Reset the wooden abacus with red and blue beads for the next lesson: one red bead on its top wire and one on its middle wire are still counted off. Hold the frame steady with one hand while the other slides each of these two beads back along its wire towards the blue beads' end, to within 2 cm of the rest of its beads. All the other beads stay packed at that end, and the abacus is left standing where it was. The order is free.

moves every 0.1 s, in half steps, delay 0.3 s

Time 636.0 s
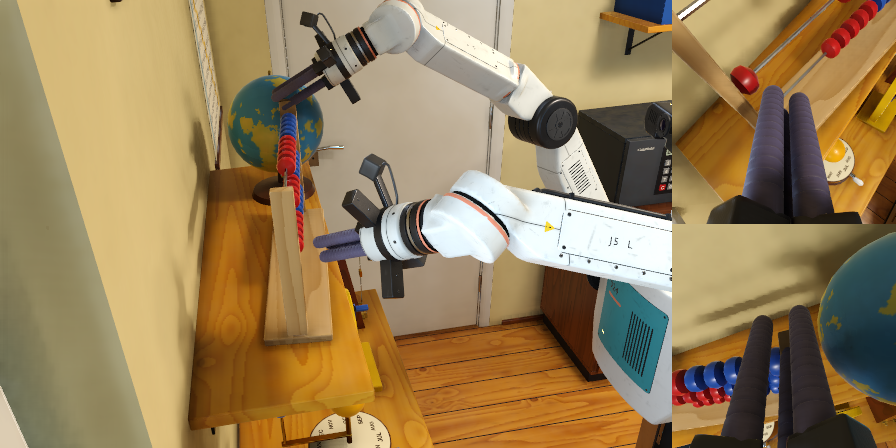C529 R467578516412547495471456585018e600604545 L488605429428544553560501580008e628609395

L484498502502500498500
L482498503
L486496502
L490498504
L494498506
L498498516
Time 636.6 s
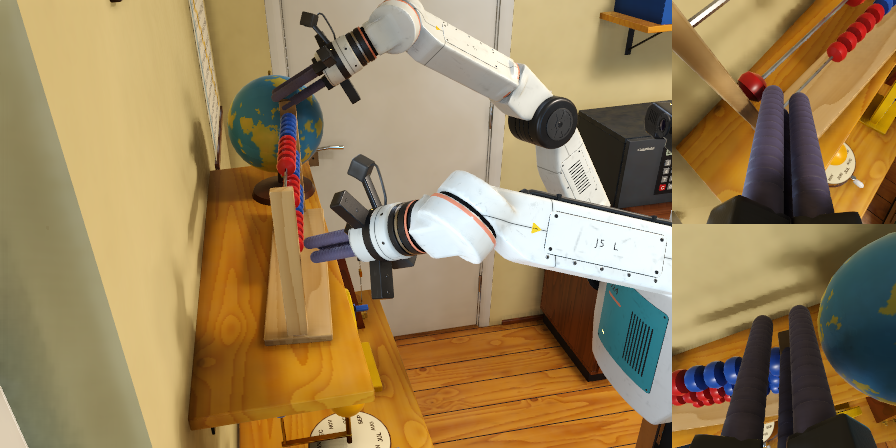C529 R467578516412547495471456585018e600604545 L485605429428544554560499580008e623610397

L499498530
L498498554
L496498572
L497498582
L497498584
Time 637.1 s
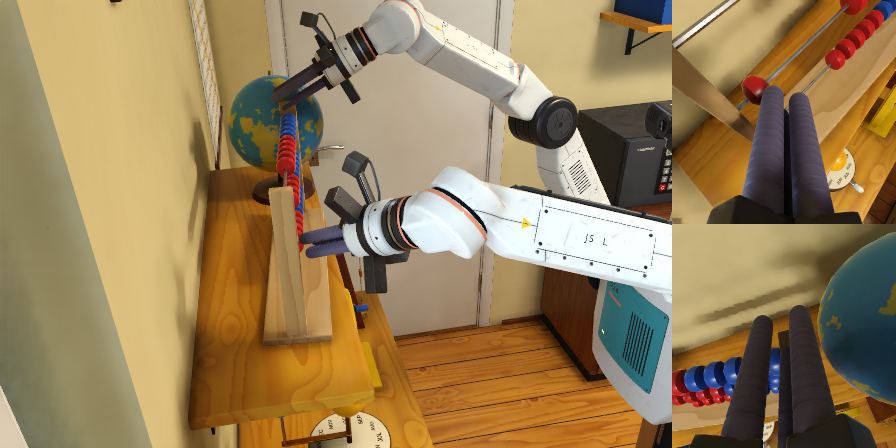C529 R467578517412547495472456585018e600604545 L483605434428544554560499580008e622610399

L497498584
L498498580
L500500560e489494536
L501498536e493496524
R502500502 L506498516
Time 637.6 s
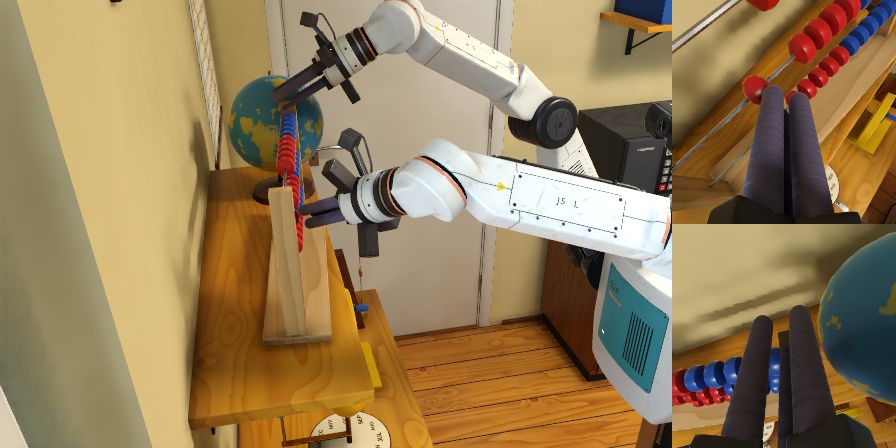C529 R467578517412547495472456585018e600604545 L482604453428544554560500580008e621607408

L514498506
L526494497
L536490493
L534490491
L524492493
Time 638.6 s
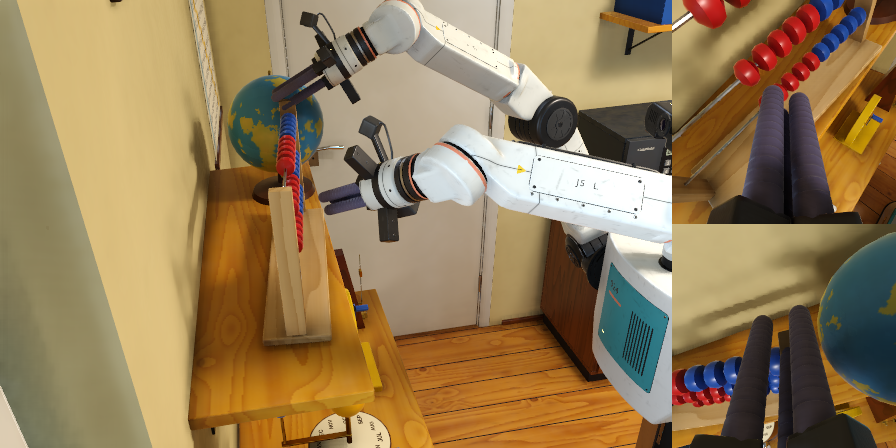C529 R467578517412547495472456585018e600604545 L489603460428544554560500580008e629603411

hold
hold
R502500502500500500517
hold
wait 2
R506494502 L506498500500502500500
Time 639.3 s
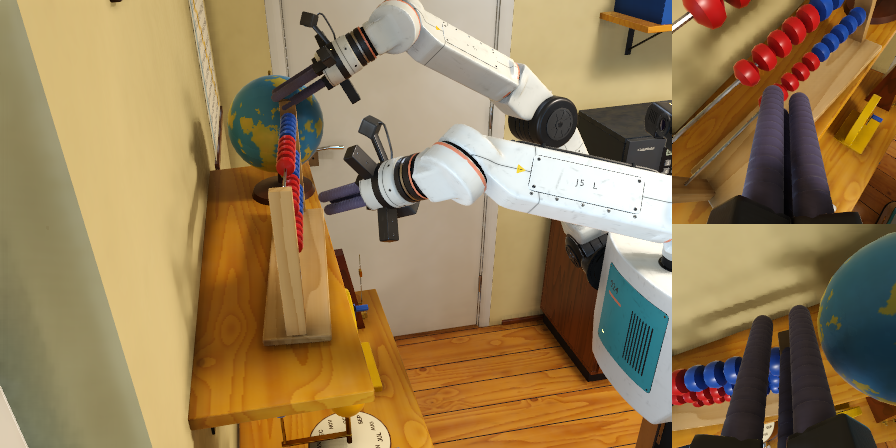C529 R467578517412547495472456585024e600604545 L489603460428544554560500580008e629603411

R510492502 L514494498500504498500
R520488501 L528490493500506496500
R540476503 L546486491500510492500
R562464504500500500540 L560482486500516488540
R582456505500500500540 L564480484500518488540
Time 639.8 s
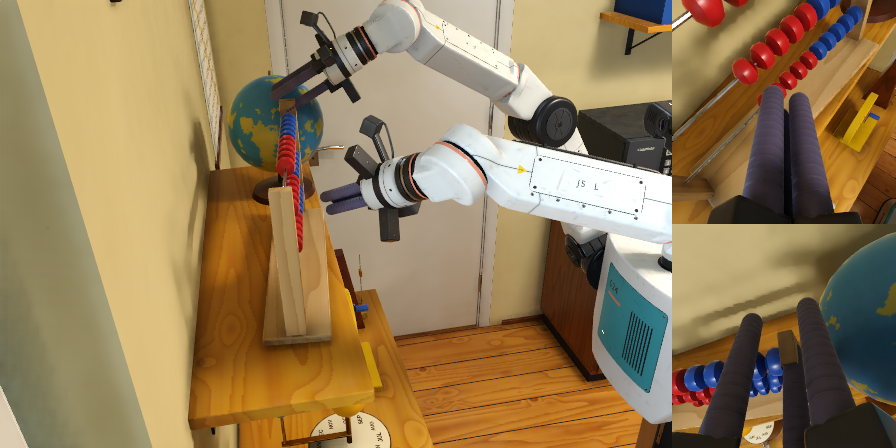C529 R468578517412547495472456585035e600604545 L491602460430545555561499579008e629603410

R580462506500500500540 L556482484502514490540
R558476506500500500540 L542488491502510492540
R536488505500500498540 L528492495500508492540
R528494505e512496512 L520496497498508494540
R530492503e503498534 L520494497500508494540
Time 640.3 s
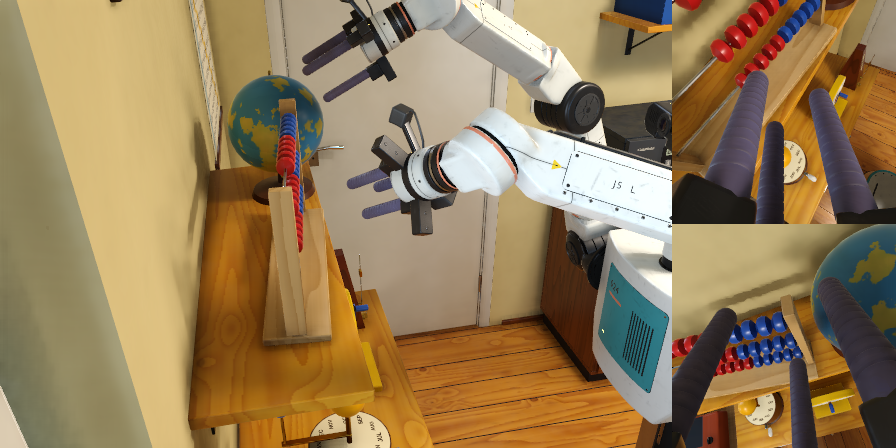C529 R485568517412547495472456585082e614599548 L505598456441550564570492571048e632604403

R536488503e493502548 L526490497500506494527
R540486507e493504548 L528490495500506496500
R536488507e493504538 L524492497
R520492501e493504518 L512496498500502498500
R506500498500500500500e492502500
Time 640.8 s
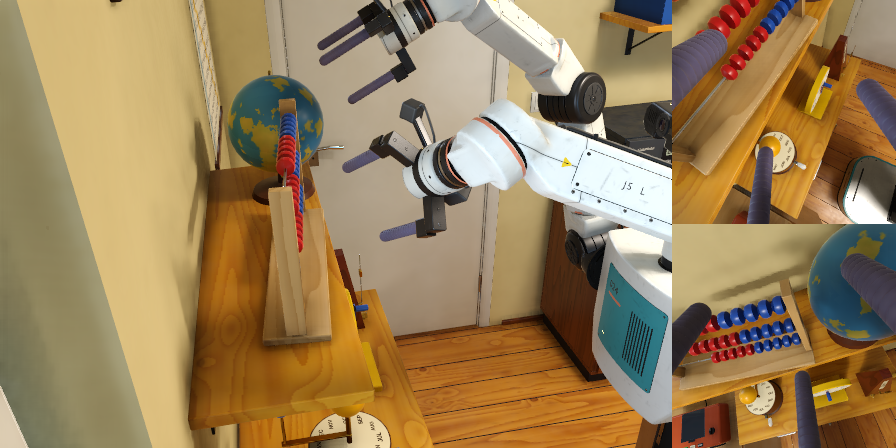C529 R494566518412547495471456585116e618597556 L511597454448554567574489566116e632605401

R498502500
hold
R504498502
hold
R508496502 L508496502
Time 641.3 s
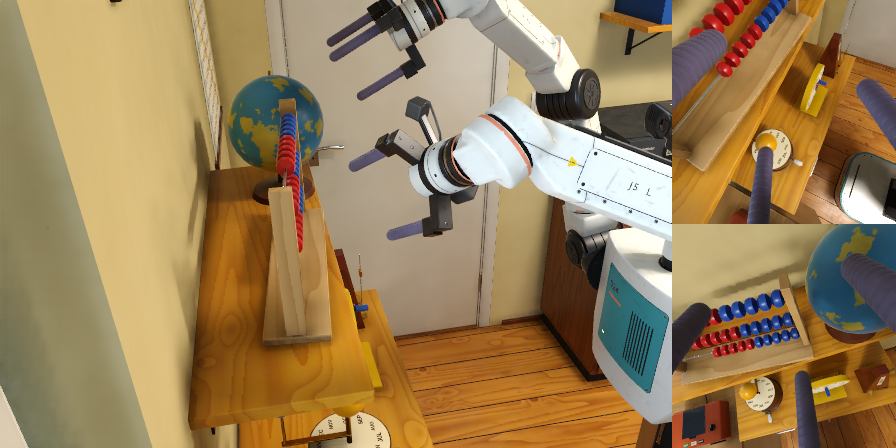C529 R497565518412547495472456585116e618598561 L513596453450554568575488565116e633605400

R508496502
hold
hold
hold
hold
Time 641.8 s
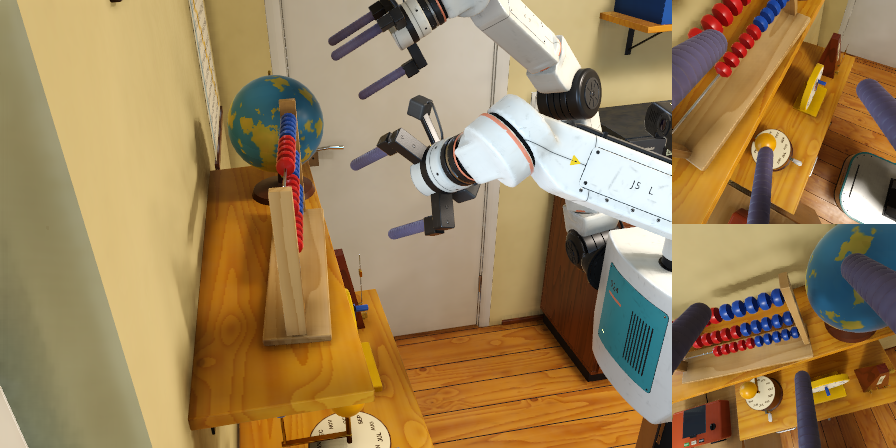C529 R498565518412547495472456585116e618598561 L513596453450554568575488565116e633605400

hold
hold
hold
hold
hold
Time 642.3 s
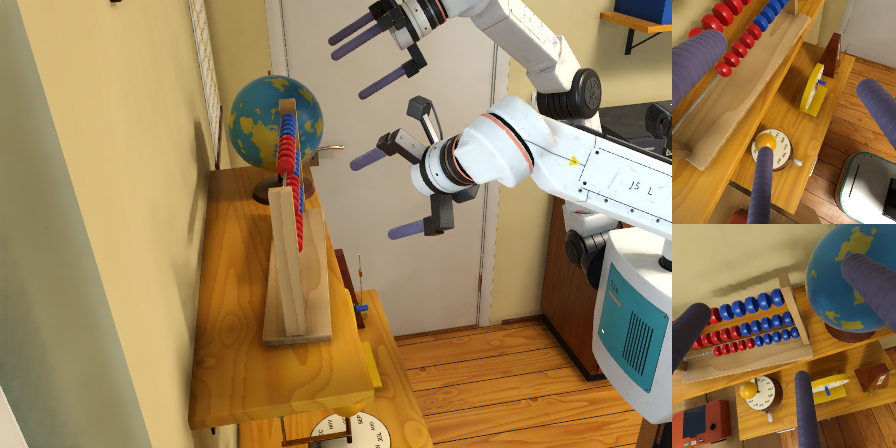C529 R498565518412547495472456585116e618598561 L513596453450554568575488565116e633605400

hold
hold
hold
hold
hold
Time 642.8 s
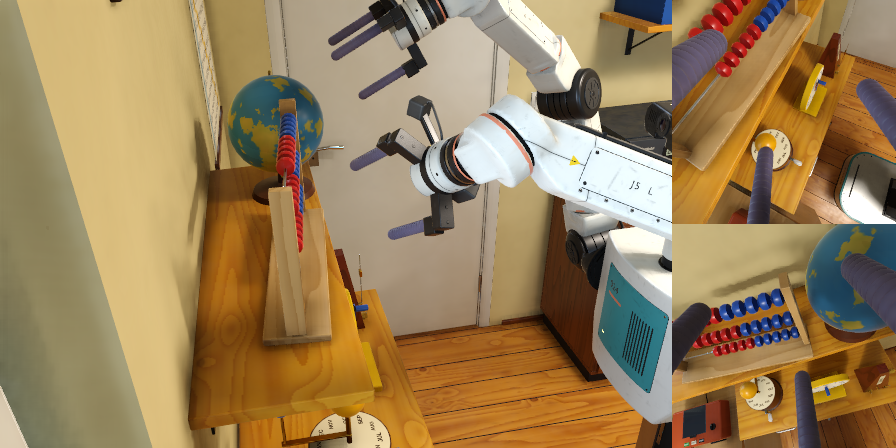C529 R498565518412547495472456585116e618598561 L513596453450554568575488565116e633605400

done
